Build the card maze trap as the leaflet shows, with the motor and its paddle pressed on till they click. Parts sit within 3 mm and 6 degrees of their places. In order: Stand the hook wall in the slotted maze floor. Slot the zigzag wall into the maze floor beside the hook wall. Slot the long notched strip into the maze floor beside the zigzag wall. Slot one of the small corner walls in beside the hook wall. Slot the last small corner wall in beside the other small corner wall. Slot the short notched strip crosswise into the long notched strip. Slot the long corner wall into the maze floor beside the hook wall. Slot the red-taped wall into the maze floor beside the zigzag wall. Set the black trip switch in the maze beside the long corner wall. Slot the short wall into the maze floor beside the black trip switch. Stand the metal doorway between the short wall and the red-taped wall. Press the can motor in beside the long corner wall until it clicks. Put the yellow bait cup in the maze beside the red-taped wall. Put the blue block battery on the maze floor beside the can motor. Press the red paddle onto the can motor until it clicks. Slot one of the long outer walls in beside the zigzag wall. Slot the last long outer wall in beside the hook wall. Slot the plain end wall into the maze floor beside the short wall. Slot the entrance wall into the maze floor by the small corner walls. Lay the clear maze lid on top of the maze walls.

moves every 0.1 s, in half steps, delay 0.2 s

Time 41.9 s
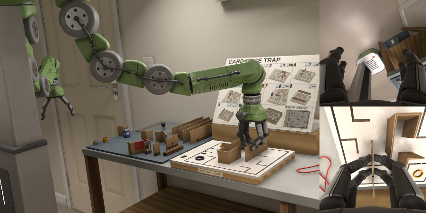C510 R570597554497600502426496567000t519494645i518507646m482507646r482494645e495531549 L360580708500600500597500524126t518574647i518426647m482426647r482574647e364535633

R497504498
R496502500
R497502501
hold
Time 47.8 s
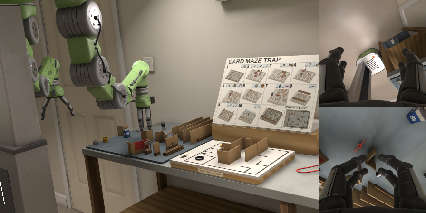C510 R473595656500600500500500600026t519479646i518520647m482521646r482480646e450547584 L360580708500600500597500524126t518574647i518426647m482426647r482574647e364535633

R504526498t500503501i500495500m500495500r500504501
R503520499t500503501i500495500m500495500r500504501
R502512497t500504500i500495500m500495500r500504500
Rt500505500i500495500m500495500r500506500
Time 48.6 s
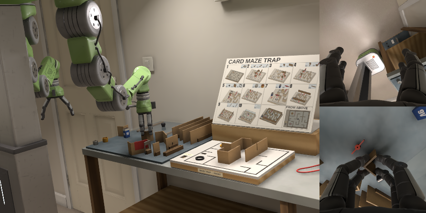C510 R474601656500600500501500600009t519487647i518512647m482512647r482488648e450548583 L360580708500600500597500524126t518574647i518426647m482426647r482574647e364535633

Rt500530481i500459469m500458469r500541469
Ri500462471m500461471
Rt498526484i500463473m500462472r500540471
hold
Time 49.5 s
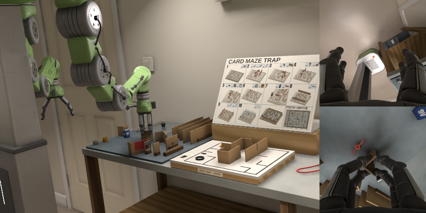C510 R474601656500600500501500600000t521492644i518507645m482508645r482490645e450548583 L360580708500600500597500524126t518574647i518426647m482426647r482574647e364535633

hold
R500482496
R500464496
R501436498
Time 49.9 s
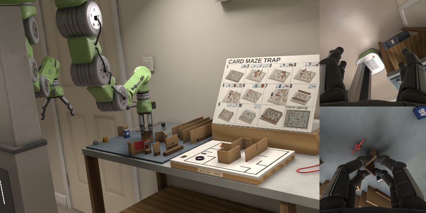C510 R474600656500600500501500600000t521491644i518507645m482508645r482490645e450548583 L360580708500600500597500524126t518574647i518426647m482426647r482574647e364535633

R504418493500498500500
R525418468500492500500t496524485i501463473m501462472r501540471
R548434440500486500500
R569460412499476502500i501463473m501462472r501540471
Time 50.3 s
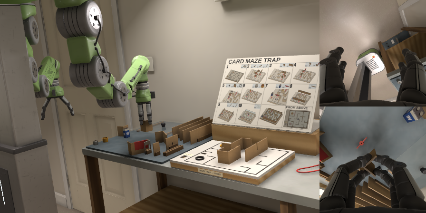C510 R478583652500600501497499600000t521491644i518507645m482508645r482490646e451544583 L360581708500600500597500524126t518574647i518426647m482426647r482574647e364535633

R582484397497470501500i501463474m501462472r501540471
R588496391498464499500i501463474m501462472r501540471
R588500391498460499500i502463474m502462472r502540471
R586502390498456499500i502463473m502462471r502540470
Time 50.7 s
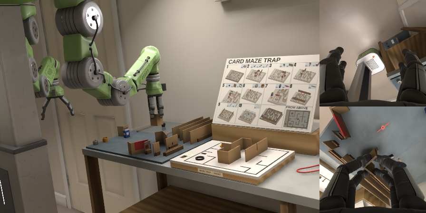C510 R492579634500600501478499598000t521491644i518507645m482508645r482490646e453542572 L360580708500600500597500524126t518574647i518426647m482426647r482574647e364535633

R586502390497454498500i502463473m502462471r502540470
R586500390497452498500i502463473m502462471r502540470
R584500389498452499500i502463473m502462471r502540470
R580500384498450499500i502463473m502462471r502540470
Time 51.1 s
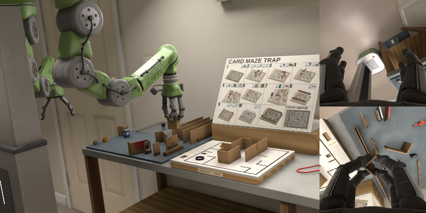C510 R510579612500600501448499585000t521491644i518507645m482508645r482490645e455540562 L360580708500600500597500524126t518574647i518426647m482426647r482574647e364535633

R577502383498448499500i502463473m502462471r502540470
R573500381498448499500i502463473m502462471r502540470
R570500379498450499500i502463473m502462471r502540470
R563500377498450499500i502463473m502462471r502540470
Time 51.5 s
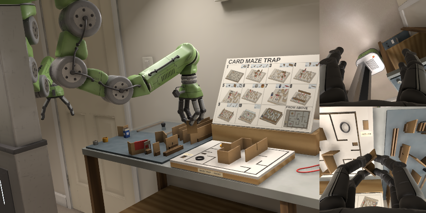C510 R527580588499600501421499561000t521491644i518507645m482508645r482490645e459536557 L360580708500600500597500524126t518574647i518426647m482426647r482574647e364535633

R562500376498452496500t496524486i502463473m502462471r502540470
R561500374498454496500i503463473m503462471r502540470
R559500373498456499500i503463473m503462471r503540470
R558500374498460499500i503463473m503462471r503540470
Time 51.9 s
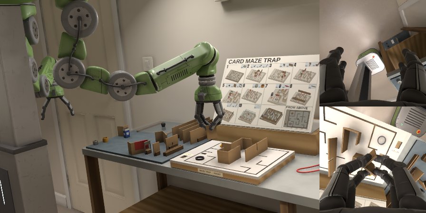C510 R540580563500600501405500531000t521491644i518507645m482508645r482490645e466533551 L360580708500600500597500524126t518574647i518426647m482426647r482574647e364535633

R560500375498462499500i503463473m503462471r503540470
R560508375499466497500i503463473m503462471r503540470e555466460 Le500502500
R555520384499472497500t495524486i503463474m503462471r503540470
R535544423499482497500i503463474m503462471r503540470
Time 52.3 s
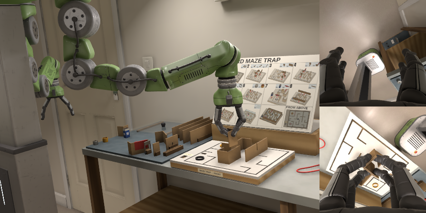C510 R553580537499600501400499504000t521491644i518507645m482508645r482490645e477527543 L360580708500600500597500524126t518574647i518426647m482426647r482574647e364535633

R514564464i503463474m503462471r503540470
R502560489i503463474m503462471r503540470
R497542498i503463474m503462471r503540470
R497520501i503463474m503462471r503540470
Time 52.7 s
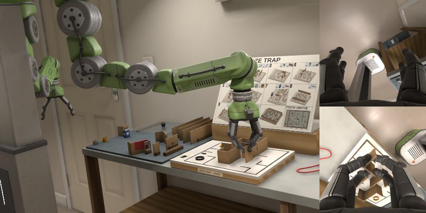C510 R558591527499600501400499496000t520491645i518507645m482508645r482490646e482529539 L360580707500600500597500524126t518574647i518426647m482426647r482574647e364535633

Ri503463474m503462471r503540470
R498500499i504463474m503462471r503540470
Ri504463474m503462471r503540470
Ri504463474m504462471r504540470
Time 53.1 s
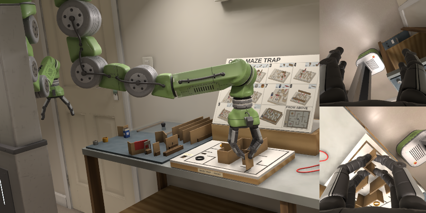C510 R558594527500600501400500496000t520491645i518507645m482508645r482490646e482530539 L360580708500600500597500524126t518574647i518426647m482426647r482574647e364535633

Ri504463474m504461471r504540470
Ri504463474m504461471r504540470
Ri504463474m504461471r504540470
R497498501i504463474m504461471r504540470
Ri504463474m504461471r504540470
R496498500i504463474m504461471r504540470
Ri504463474m504461471r504540470
Ri504463473m504461470r504540469
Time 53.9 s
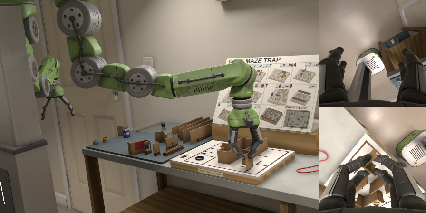C510 R557594527500600501400500496000t520491645i518507645m482508645r482490646e481530539 L360580708500600500597500524126t518574647i518426647m482426647r482574647e364535633

Ri504463473m504461470r504540469
R498500503499498502500i504463473m504461470r504540469
R496502507501496503500i504463474m504461471r504540470
R495504509501496503500t495524486i505463474m504461470r504540469
R495504509501496503500i505463474m504461470r504540469
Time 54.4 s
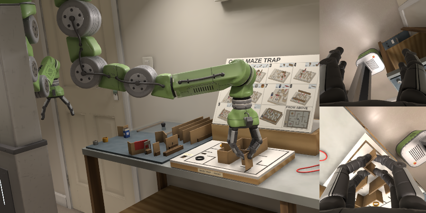C510 R557595528499600500400499494000t520491645i518507645m482508645r482490646e482530540 L360580708500600500597500524126t518574647i518426647m482426647r482574647e364535633

R495502509501496503500i505463474m504461470r504540469
R497502505i505463474m505461470r504540469
R499504502i505463474m505461470r505540469
R497506501i505463474m505461470r505540469
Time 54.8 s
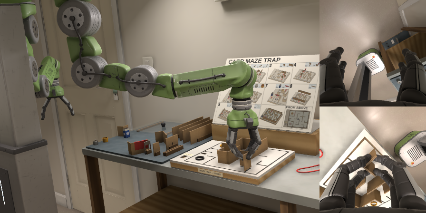C510 R557596529497600501400497492001t520491645i518507645m482508645r482490645e482530540 L360580708500600500597500524126t518574647i518426647m482426647r482574647e364535633

R497504501i505463474m505461470r505540469
R498504499i505463474m505461470r505541469
R500504500i505463474m505461470r505541469
R498506499i505463474m505461470r505541469
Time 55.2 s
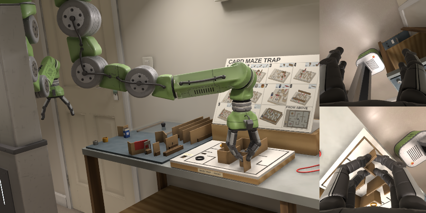C510 R557597529497600501400497492001t520491645i518507645m482508645r482490646e482531540 L360580708500600500597500524126t518574647i518426647m482426647r482574647e364535633

R498506499i505463474m505461470r505541469
R498506499i505463474m505461470r505541469
R498504499i505463474m505461470r505541469
Ri505463474m505461470r505541469
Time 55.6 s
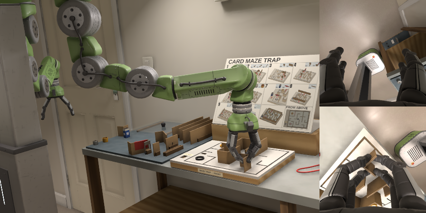C510 R557598529497600501400497492001t520491645i518507645m482508645r482490646e482531540 L360580708500600500597500524126t518574647i518426647m482426647r482574647e364535633

Ri505464474m505461470r505541469
Ri506464474m505461470r505541469
Ri506464474m505461470r505541469
Rt496521489i503469481m502467478r502535477
Rt498508496i502487494m502486493r502515493
Rt500499500i500501500m500500501r500499500
Rt500499500m500501500
Rt500498500i500501500m500501500r500499500
